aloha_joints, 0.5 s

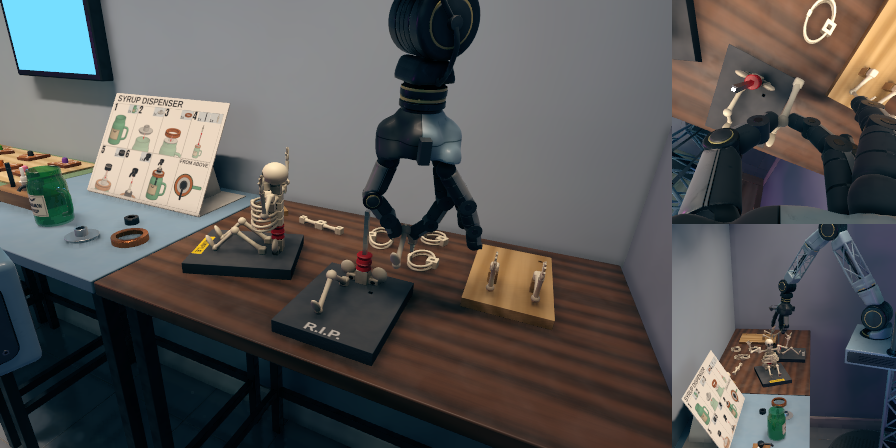R joints 11 28 -6 117 16 31 21, 633 -141 149, 9 7 -99, 63 -77 1, 9, tips 0 -19 175, 30 96 176, 0 13 177, -30 95 176. Torso joints 569. Camera 135 -423 380, 70 60 -38, 66 -75 3
[0.195, 0.491, -0.108, 2.050, 0.279, 0.549, 0.362, 0.06, 0.000, -0.019, 0.175, 0.030, 0.096, 0.176, 0.000, 0.013, 0.177, -0.030, 0.095, 0.176, 0.569]

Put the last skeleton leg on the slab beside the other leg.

[0.231, 0.465, -0.067, 2.227, 0.322, 0.410, 0.299, 0.00, 0.000, 0.002, 0.166, 0.030, 0.096, 0.176, 0.000, -0.018, 0.160, -0.030, 0.094, 0.177, 0.569]
